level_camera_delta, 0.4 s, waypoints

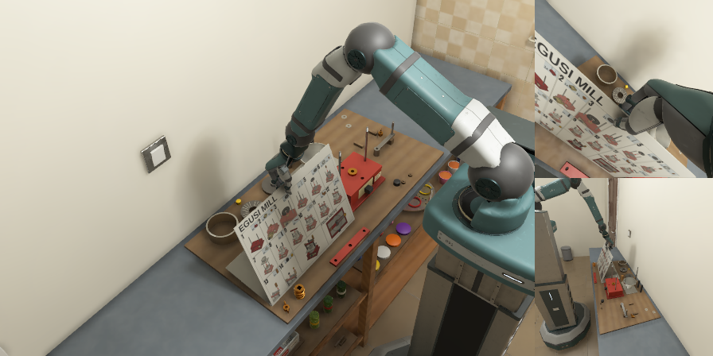R -39 1098 1039, 21 96 -17, -74 27 62, 0, tips 15 39 124, 24 52 126, 6 52 125. Base. Camera 1378, -6 71 70, 100 8 0

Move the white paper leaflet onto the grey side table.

R528478476509500511500t503515494i498492497m499494496 B500500500
